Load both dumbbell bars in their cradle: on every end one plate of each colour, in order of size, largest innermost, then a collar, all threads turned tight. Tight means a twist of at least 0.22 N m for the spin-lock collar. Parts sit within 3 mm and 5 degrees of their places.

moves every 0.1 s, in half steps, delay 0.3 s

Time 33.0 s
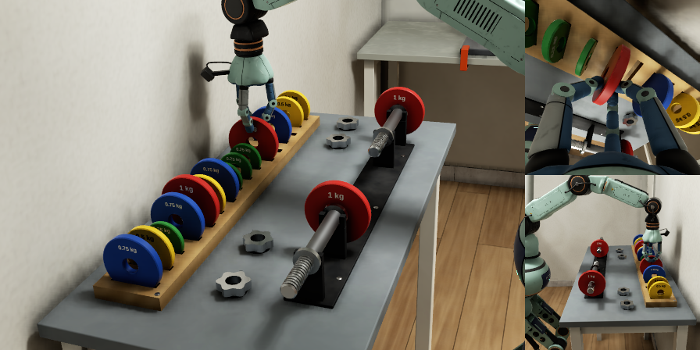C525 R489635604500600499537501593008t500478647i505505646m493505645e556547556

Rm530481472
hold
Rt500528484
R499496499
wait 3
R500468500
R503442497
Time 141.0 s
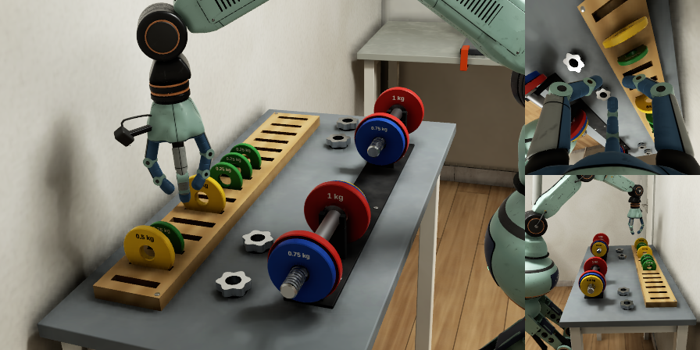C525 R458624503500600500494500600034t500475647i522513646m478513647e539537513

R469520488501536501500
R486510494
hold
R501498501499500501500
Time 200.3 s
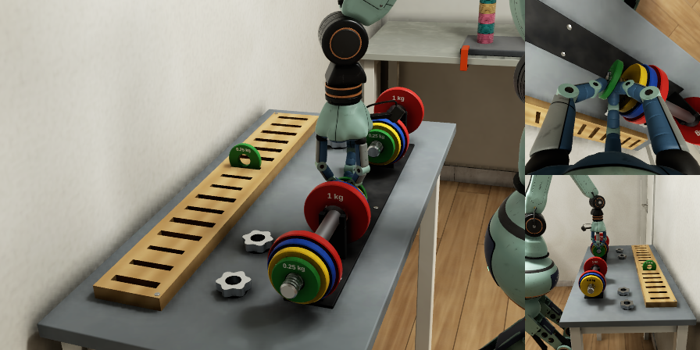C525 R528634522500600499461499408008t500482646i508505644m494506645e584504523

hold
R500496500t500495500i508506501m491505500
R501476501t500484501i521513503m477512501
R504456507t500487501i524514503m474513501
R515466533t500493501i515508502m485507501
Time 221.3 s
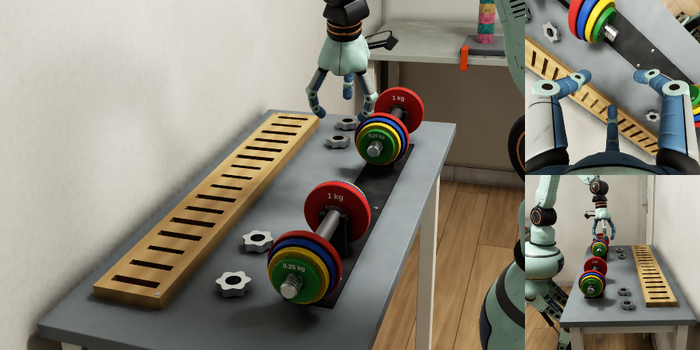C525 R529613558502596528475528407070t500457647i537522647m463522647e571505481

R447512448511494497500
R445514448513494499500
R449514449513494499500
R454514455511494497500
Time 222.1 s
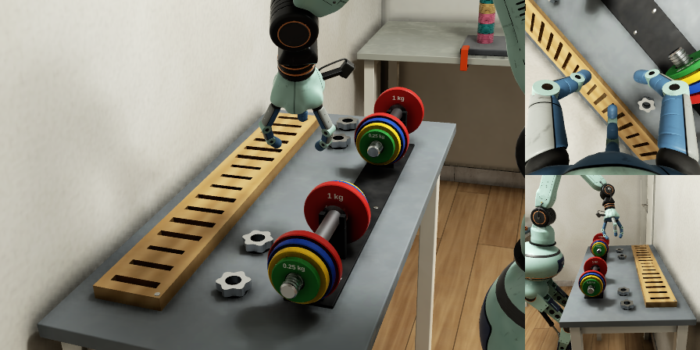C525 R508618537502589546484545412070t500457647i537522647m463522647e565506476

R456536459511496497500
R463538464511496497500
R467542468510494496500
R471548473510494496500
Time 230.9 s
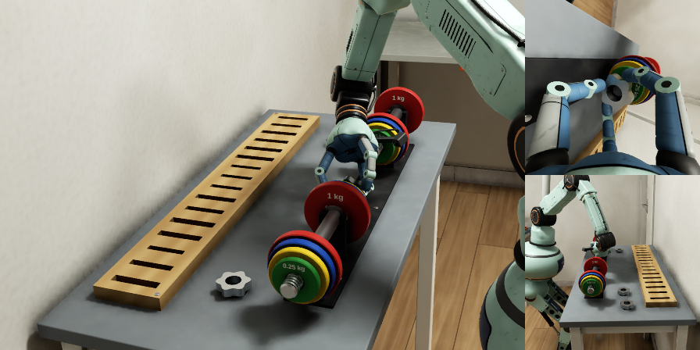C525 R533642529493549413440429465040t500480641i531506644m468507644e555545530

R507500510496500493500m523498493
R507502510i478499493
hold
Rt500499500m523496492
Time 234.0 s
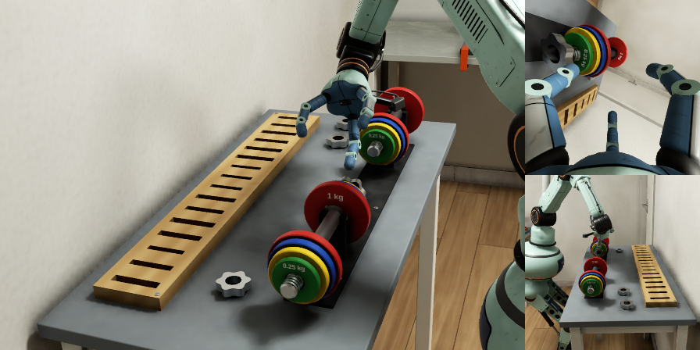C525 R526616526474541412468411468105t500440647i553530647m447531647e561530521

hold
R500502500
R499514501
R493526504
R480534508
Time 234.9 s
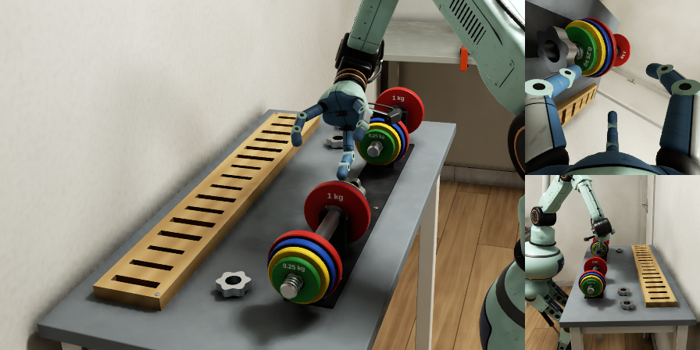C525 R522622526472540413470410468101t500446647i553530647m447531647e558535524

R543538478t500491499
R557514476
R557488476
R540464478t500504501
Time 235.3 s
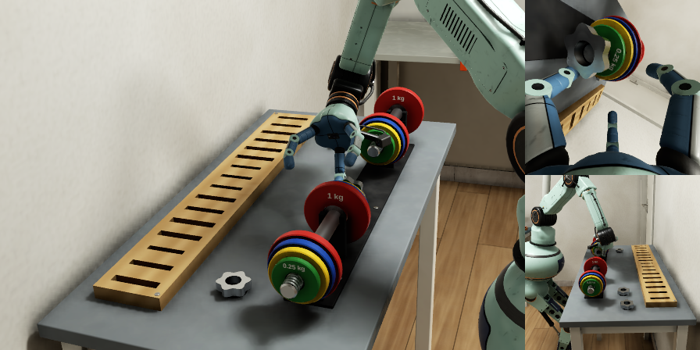C525 R522634525472540413471410467108t500436646i553530647m447531647e557540528

R523450486t500506501
R500444497t500509501
R479446507t500511501
R456460515t500512501
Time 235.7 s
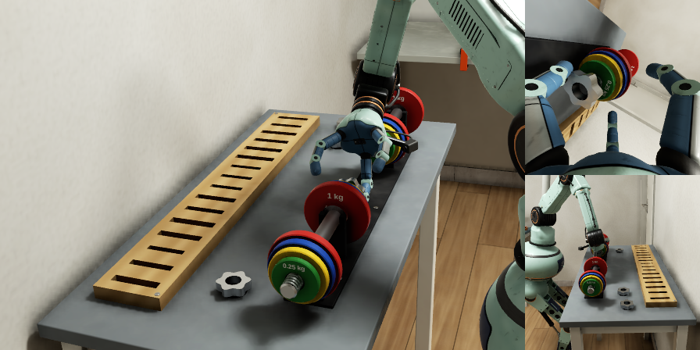C525 R533630521472540413470410468111t500430645i553530647m447531647e562533524

R439482520t500510501
R436510520t500504501
R450534517t500499501
R473548509t500496500
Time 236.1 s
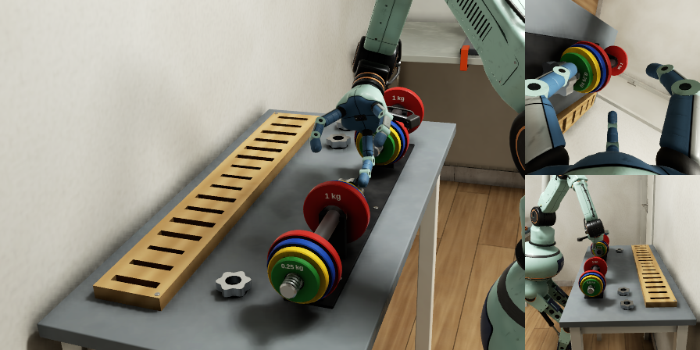C525 R529620522473541413468411468102t500444646i553530647m447531647e561530521

R493558501t500492500
R517556489t500488500
R539544480t500486500
R556520474t500488499
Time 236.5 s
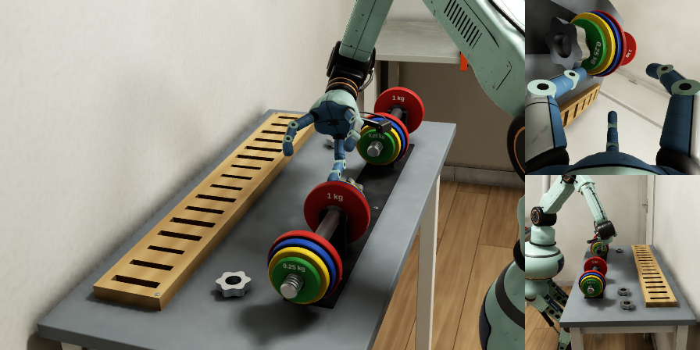C525 R519627525472541413470410467097t500452647i553530647m447531647e556538526

R561496474t500497499
R547470477t500502500
R527454485t500505500
R506446494t500507501
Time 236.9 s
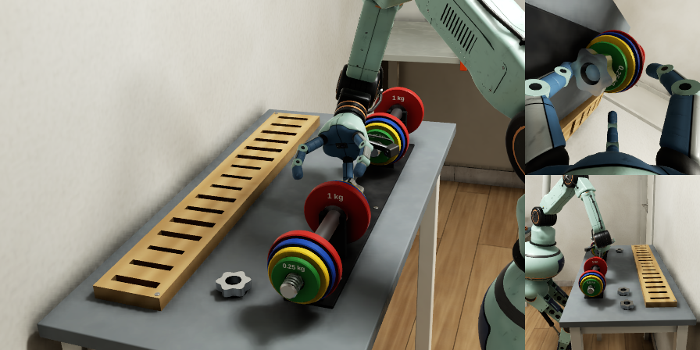C525 R528634522472540413471410468110t500432646i553530647m447531647e559538527

R484444504t500510501
R460456513t500511501
R443474521t500510501
R433502523t500507501
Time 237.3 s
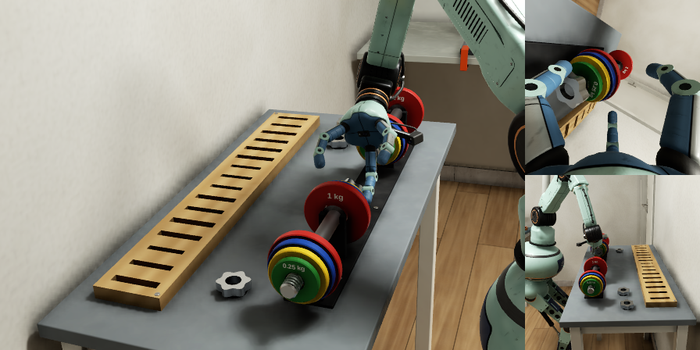C525 R533625519472540413469410468111t500432646i553530647m447531647e562530521

R443528519
R466546511t500498500
R486556503t500493500
R510558490t500489500
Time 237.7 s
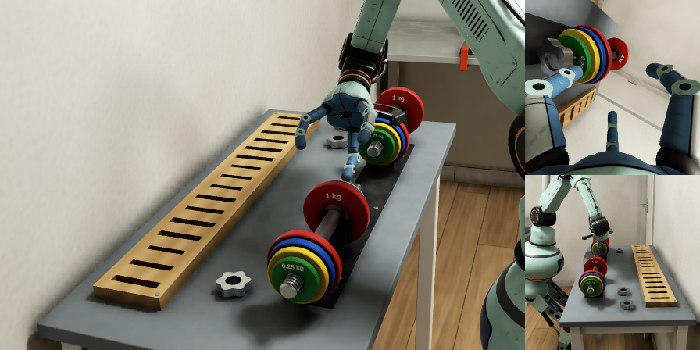C525 R522621523473541413469411468100t500447647i553530647m447531647e558533522

R533552482t500486500
R553528477t500488500
R560500473t500495500
R551476476t500501500
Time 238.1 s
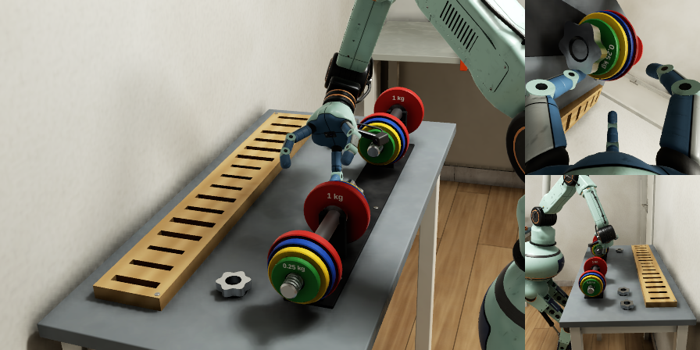C525 R520633523472541413472410467102t500444647i553530647m447531647e556539526

R533458482t500505500
R511446492t500507501
R490444501t500509501
R466454511t500510501
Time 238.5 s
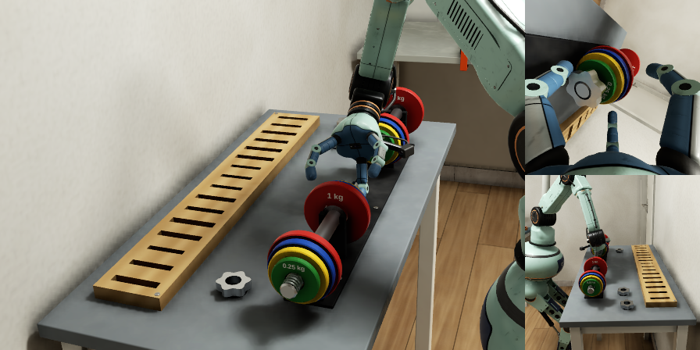C525 R531631518472540413470410468111t500431646i553530647m447531647e561533524

R449466519t500510501
R450472517
R467476509t500502500
R487482504t500498500
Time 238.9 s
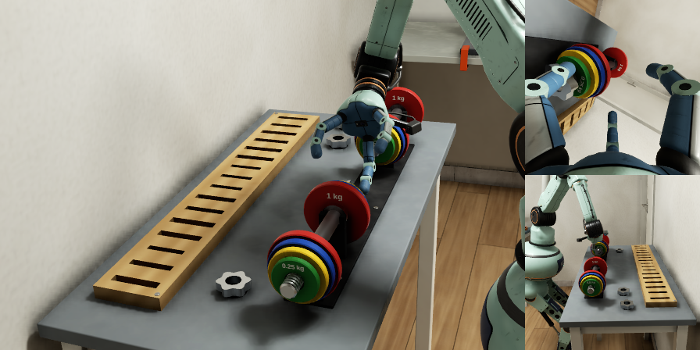C525 R530620519473541413468411468105t500439646i553530647m447531647e561528519

Rt500497500
Rt500497500
hold
hold
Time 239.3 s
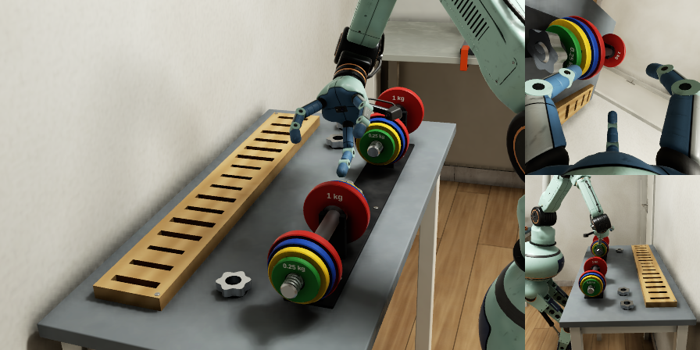C525 R524616520473541413470410468104t500442647i553530647m447531647e560528518

R501502501
R501506501
R499516501
R494526503
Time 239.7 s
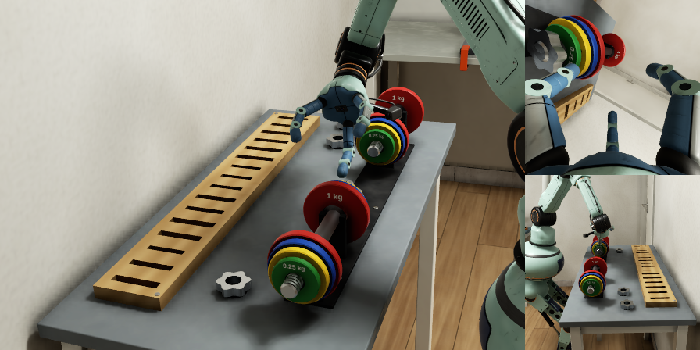C525 R524616521472540413470410468105t500440647i553530647m447531647e560528518

R479534509
R467538512t500498500
R474550505t500493500
R494558497t500490500
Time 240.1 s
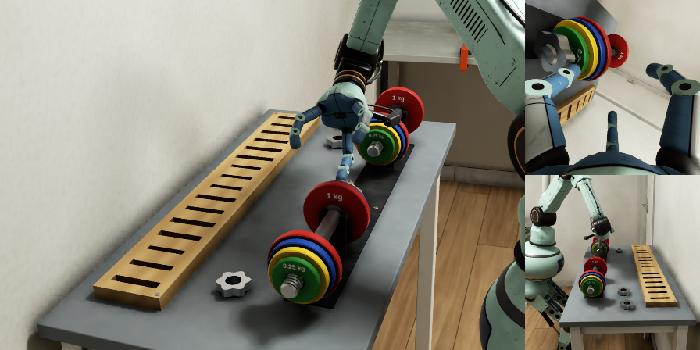C525 R522621522472540413470410468101t500446647i553530647m447531647e558531521

R519554488t500489500
R540540481t500490499
R554518476
R554494476
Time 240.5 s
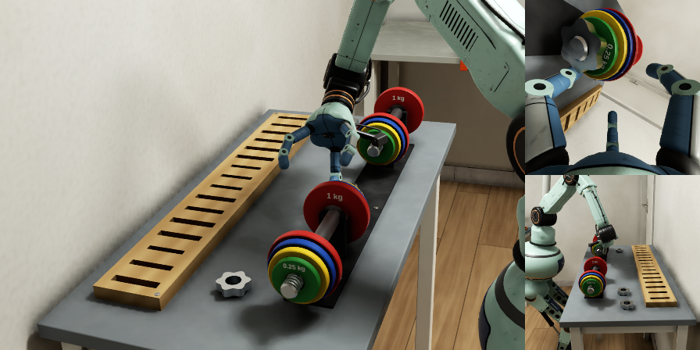C525 R519632522472541413471410467106t500439647i553530647m447531647e555538525

R543472478t500504500
R527454485t500506501
R507444496t500507501
R486444505t500510501
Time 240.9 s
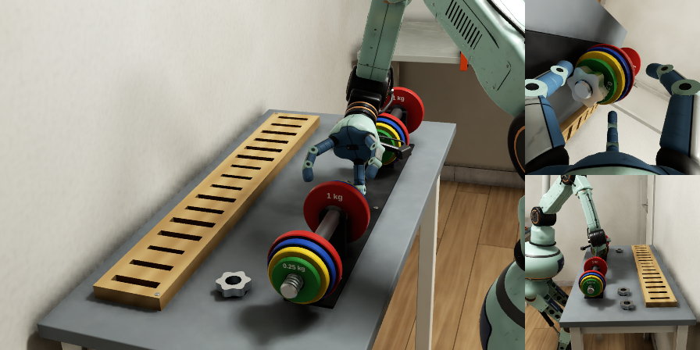C525 R530632517472540413470410468110t500432646i553530647m447531647e560535525

R461456515t500511501
R444474520t500509501
R434502521t500505501
R442524517
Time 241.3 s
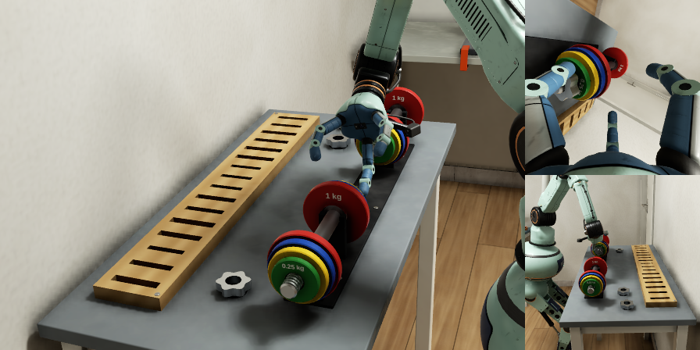C525 R530621518473541413468411468105t500439646i553530647m447531647e561528519

R464532512t500497500
R484536507t500493500
R496536501t500492500
R501534499t500489500
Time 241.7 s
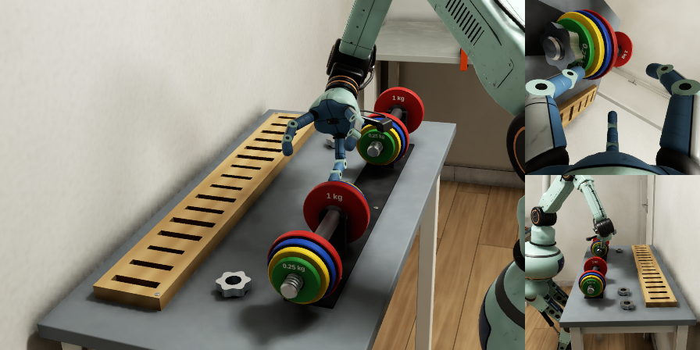C525 R519624521473541413469410468100t500447647i553530647m447531647e556533521

R510530496t500489499
R513530496t500498500i495497500m505497500
R505524509t500506500i490494500m510494500
R498516521t500504500i490494500m510494500
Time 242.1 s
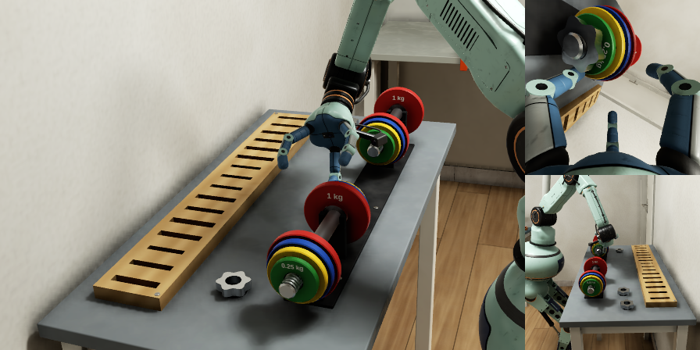C525 R518630522472541413471410467100t500448647i553530647m447531647e555537524

R505508531502500496500t500502500i490495500m510494500
R518502536507500496500t500508498i492496499m508495499
R526502536510500496500t500519496i479488495m521488495
R530502532513498493500t500504499i494496499m506497499
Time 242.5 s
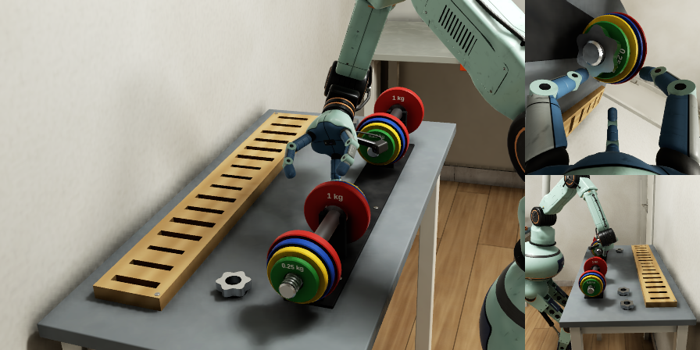C525 R519634526473541413470411467079t500454647i542524647m458524647e555541527

R535508522519496490500t500492502i504502501m496503501
R537516509524494491500
R534522498527494491500t500494501
R531520492526494489500
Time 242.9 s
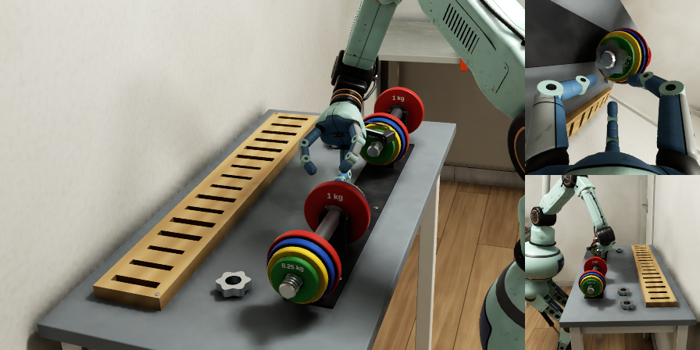C525 R526635532476551417466416457059t500462646i532519645m468519645e558539527

R519512493516496493500
Rm499500500
R500502500501500499500
hold
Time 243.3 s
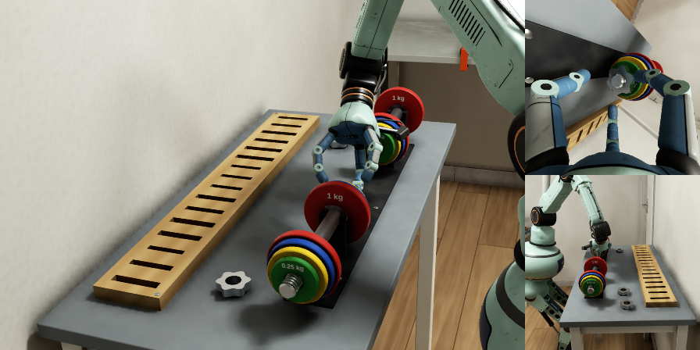C525 R532639532482565426464426443072t500456647i538522646m462522646e560533523

R499502499
R497510489
R498520477t500506500i495497500m505497500
R498524474t500512500i490494500m510494500
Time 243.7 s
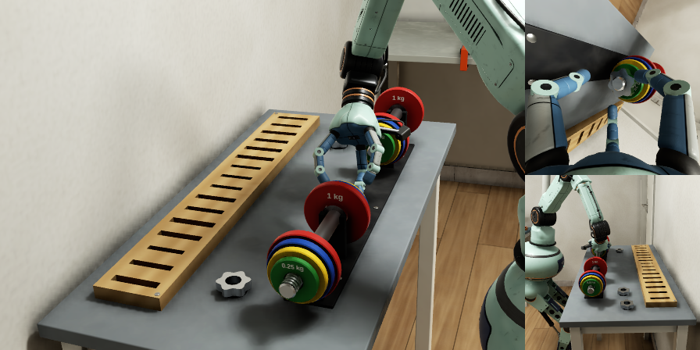C525 R532639532483566427463427443072t500456647i538522646m462522646e560532523

R496520479t500512500i490494500m510494500
R496510484t500511500i497498500m510494500
R496502493t500504498i490496497m509496497
R497496494t500512494i477489491m522489491
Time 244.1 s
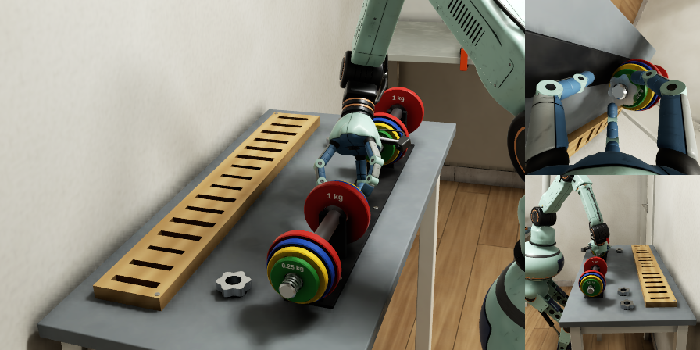C525 R532644527483566427463427443057t500466647i533518647m467518647e558533522

R496494493t500520489i465483482m533483482
R497494494t500520490i463483480m536483480
R497494497t500510495i464487481
R499496499t500500501i466491484m534490484
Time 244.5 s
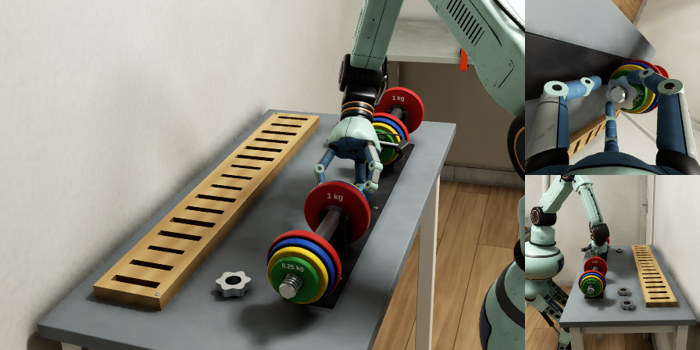C525 R531643525483566427463427443041t500481641i532511645m468511645e558532521

R499496499500500497500t500497503i468494487m532493487
R499498501495500486500t500496503i470496488m530495488
R499498501489500474500t500496503i472497490m528496490
R499498501486500471500i473499491m526497491
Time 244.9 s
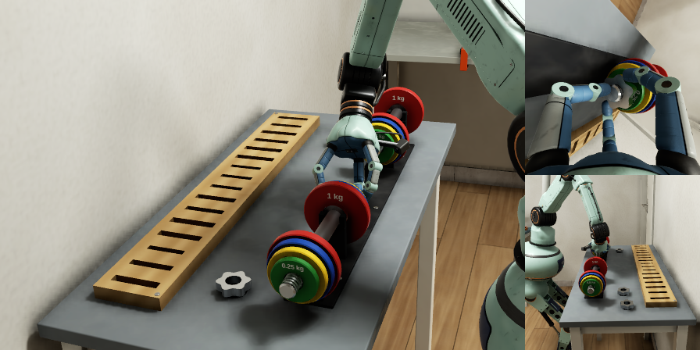C525 R530642525483566427463427443035t500488637i531506645m468507644e558531520

R500498500487500469500i475500492m525498492
R500498500487500469500i476501493m523498493
R500500500487498469500t500497501i477500492m523497493
R499500501487498469500
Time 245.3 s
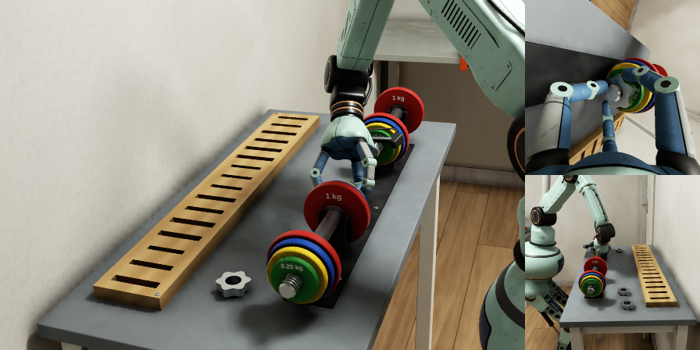C525 R530642525496562422448432448038t500484640i532505645m468508645e554536522

R500500500485500467500i478500492m523496493
R501500499485500467500t500501500i475499491m525494492
R500504497485498467500t500503498i473497489m528491489
R502504496485498467500t500505498i472496489m529490489
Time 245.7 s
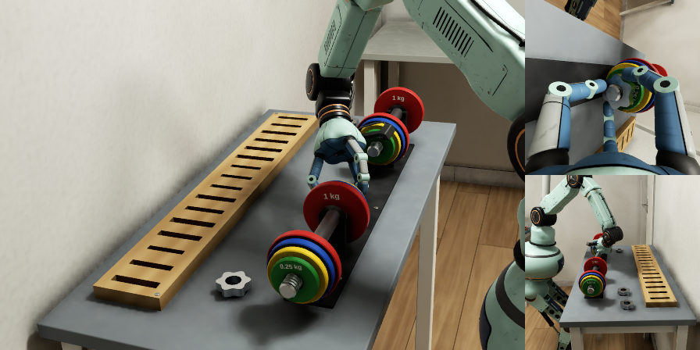C525 R530642525508554417433441455040t500481641i531505645m468511645e550542525

R500502497485498467500t500503499i472497489
R501502499485498467500t500501500i473499490m528491490
R501502499486498471500t500499501i475500491m527492491
R501502499490500481500t500498501i476502492m525492492
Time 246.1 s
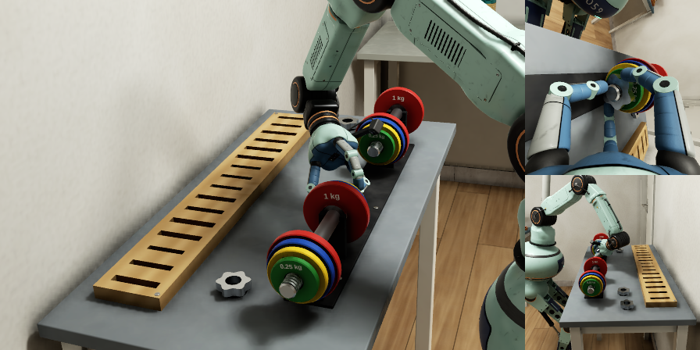C525 R530642525520543412421454460037t500485640i530503644m468511644e545551528

R501500499t500497500i476503492m524492492
Rt500497501i477503493m523493493
Ri478503493
Rt500502500i474501491m526491491
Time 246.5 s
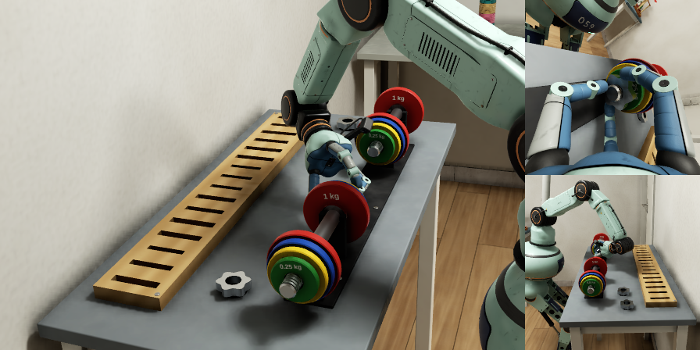C525 R530642525525535410415463462039t500482641i531502644m468512645e543556530

Rt500504498i473500490m527490490
hold
Rt500501499i476497490m526489490
R503500500500498500500t500494502i481499493m519493494
R504502502500498503500t500482506i495507500m505501500
R506504503500498506500t500474506i507514502m494507502
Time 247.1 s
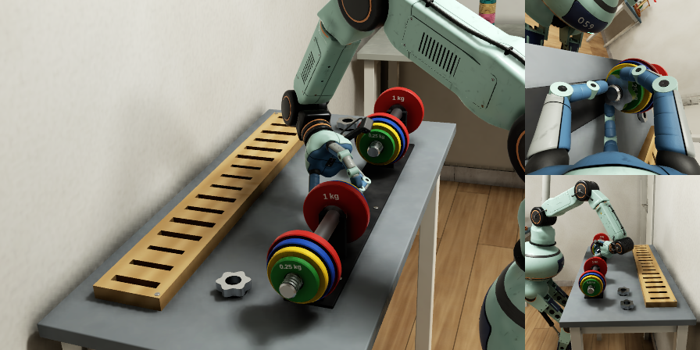C525 R530642525525535410415463462037t500484640i531502644m468512645e543556530

R506504503503500506500t500479504i510516502m492508502
R504502502503500506500i511514501m493509501
R504502502503500506500i504511500m497506500
R504502504503500506500i499505500m500503500
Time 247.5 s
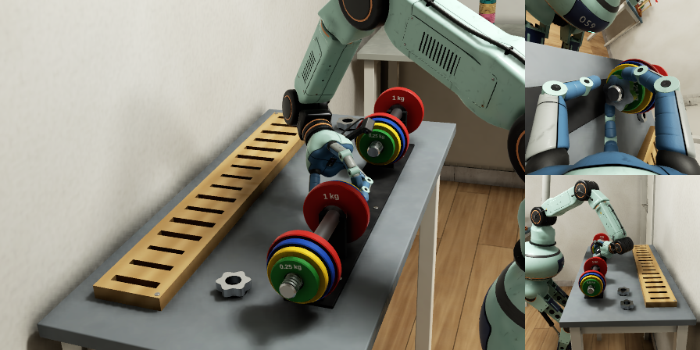C525 R531642525524536410417460462058t500463646i534510646m465516646e544555530

R504502507503500509500t500499500m501500500
R498494516504500513500
R494486525507500516500t500501500i498499500m502499500
R487472529514498509500t500504500i496498500m504497500
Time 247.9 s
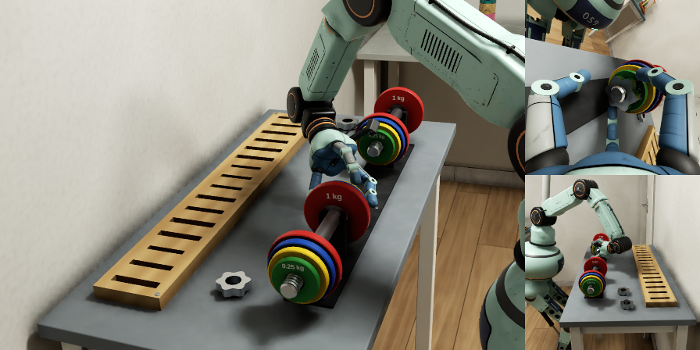C525 R532643526522539411419457461074t500456647i540523646m461523647e545554530

R475460526518498499500t500501500i498499500m501499500
R463452511523498486500
R455450496526498475500
R451458483526500472500
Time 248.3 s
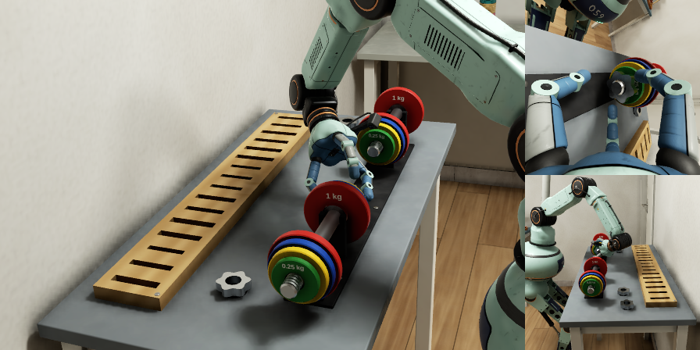C525 R530639531520547414422454457069t500458647i537521646m463521647e547549528

R450468473526500472500
R451478466526500472500
R451486461527502474500
R451494458527504477500
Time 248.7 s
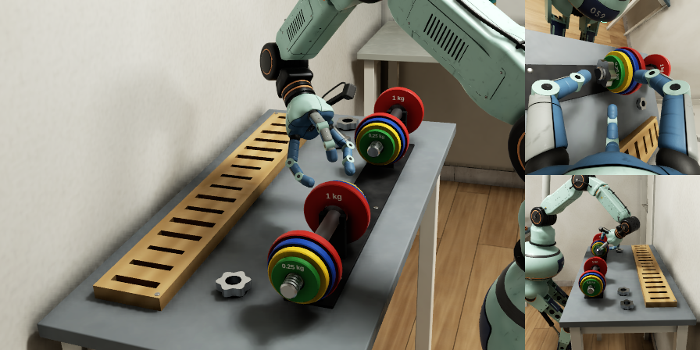C525 R520630530530559425417477449069t500457647i537521646m463521647e542541518

R453498454529504478500
R453504451532502478500
R453508448532504478500
R454514447533504479500
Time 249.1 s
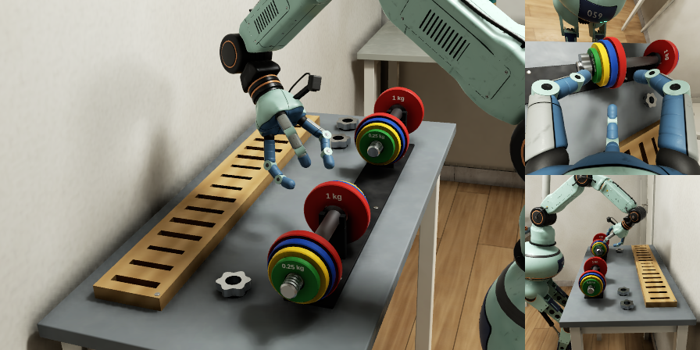C525 R510627522541567437414504449069t500457647i537521646m463521647e536538508

R457516447534504481500
R460516447534506481500
R460520447536506482500
R461522448536506485500
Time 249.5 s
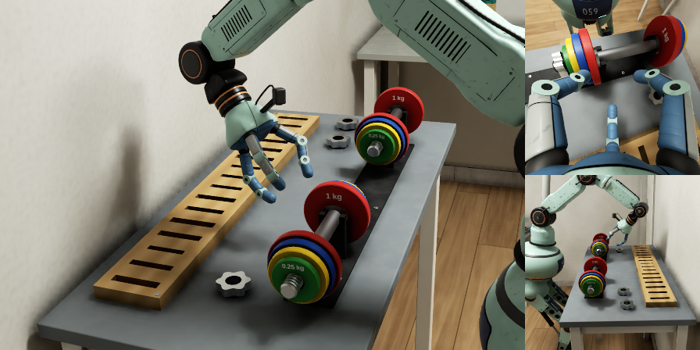C525 R500629511551573454416530455069t500457647i537521646m463521647e530538498

R464524448534506487500
R467524451533506488500
R467526451534506489500
R468528453536506491500
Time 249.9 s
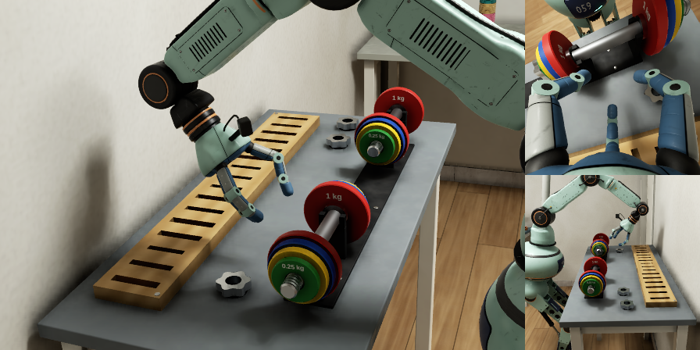C525 R492634500558576472419551470069t500457647i537521646m463521647e523540488

R470530454534506492500
R475530460530506494500
R481530468526504495500
R489520483517502498500
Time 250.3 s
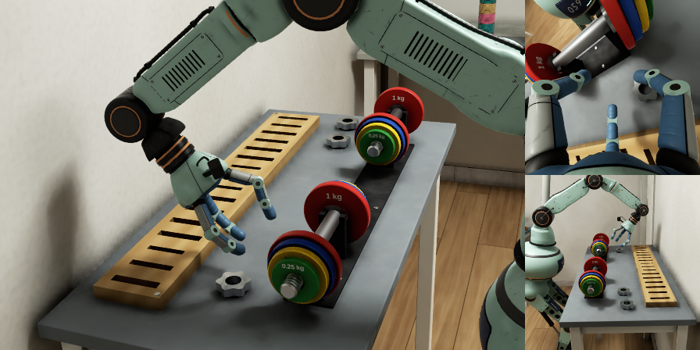C525 R485640490563577489423562489069t500457647i537521646m463521647e516546479

hold
hold
hold
R501516501
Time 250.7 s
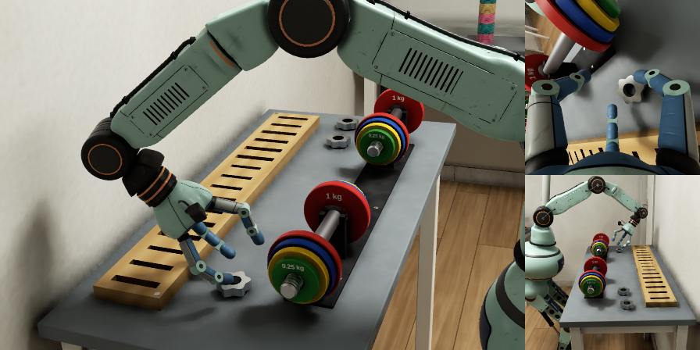C525 R481645484566575500425566501069t500457647i537521646m463521647e513550475

R501532501
R501538501
R501534501t500506500i495497500m505497500
R500524500t500512500i490494500m510494500
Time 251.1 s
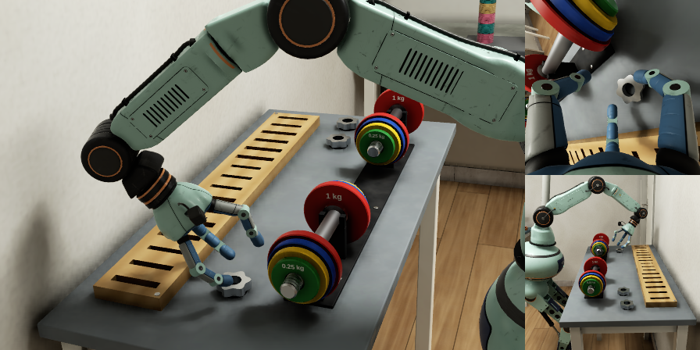C525 R482647484566576500424566501069t500457647i537521646m463521647e512552475

R500512500t500512500i490494500m511494500
Rt500501499i497499499m503499499
Rt500506497i485493495m515493495
Rt500516492i472486487m528486487
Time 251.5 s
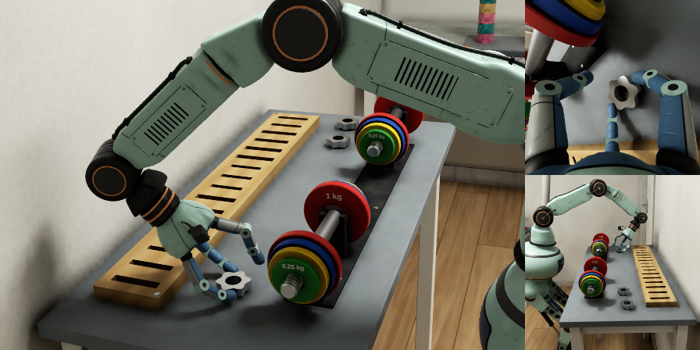C525 R482653485566576500424566501057t500465647i533518647m467518647e511555475

Rt500524489i464482481m536482480
Rt500517492m536485481
Rt500506498i466490484m534490484
Rt500496503i469495487m531495487
